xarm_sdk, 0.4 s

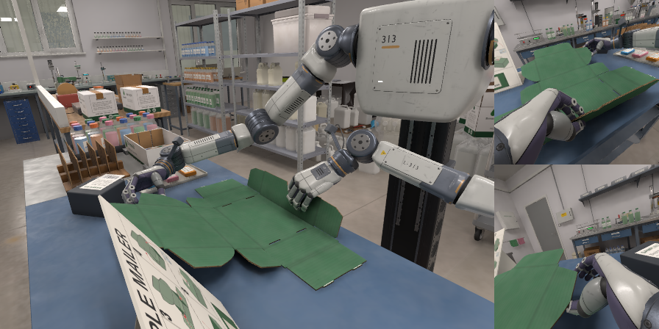R 621 -452 60, 39 79 -48, 91 -25 32, 52, tips 14 13 124, 21 80 125, 4 80 125, -12 81 122, -28 83 109. L 328 -172 46, -7 -47 -88, -94 32 -10, 0, tips 19 -40 123, 27 -52 124, 4 -54 124, -13 -54 122, -28 -53 109. Base. Camera 933 279 428, -64 -68 -35, -71 70 -5
right.set_servo_cartesian([620.6, -451.6, 60.3, 146.2, -54.8, 103.3])
right.set_gripper_position(459)
right.move_thumb(13.8, 13.2, 124.4)
right.move_index(21.1, 80.2, 125.3)
right.move_middle(4.1, 80.0, 125.1)
right.move_ring(-12.4, 81.0, 121.7)
right.move_little(-27.8, 83.4, 109.5)
left.set_servo_cartesian([328.0, -171.6, 45.6, -173.8, -28.0, -111.7])
left.set_gripper_position(0)
left.move_thumb(18.9, -40.3, 123.4)
left.move_index(27.2, -52.4, 124.3)
left.move_middle(4.5, -53.7, 124.1)
left.move_ring(-12.6, -53.7, 122.5)
left.move_little(-27.8, -52.6, 109.0)
base.move(0.0, 0.0, 0.0)

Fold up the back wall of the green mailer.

right.set_servo_cartesian([592.4, -419.5, 87.4, 147.0, -64.4, 119.0])
right.set_gripper_position(460)
right.move_thumb(15.4, 13.1, 124.4)
right.move_index(21.0, 80.2, 125.6)
right.move_middle(4.0, 79.4, 125.2)
right.move_ring(-12.4, 81.6, 121.7)
right.move_little(-27.8, 83.2, 109.5)
left.set_servo_cartesian([328.7, -172.0, 42.8, -174.2, -27.9, -111.5])
left.move_thumb(17.1, -68.9, 108.9)
left.move_index(19.2, -35.5, 115.3)
left.move_middle(4.6, -49.1, 122.1)
left.move_ring(-12.2, -52.3, 122.2)
left.move_little(-27.8, -52.5, 109.0)
base.move(0.0, 0.1, 0.0)
